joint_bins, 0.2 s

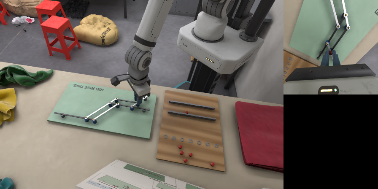R joints -6 41 108 0 31 19, 571 55 50, 0 0 -100, -23 -97 0, 11. Torso joints 525. Base. Camera 869 408 650, -42 -47 -77, -76 65 2

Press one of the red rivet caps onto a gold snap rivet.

128 131 127 128 126 128 1 128 128 128 128
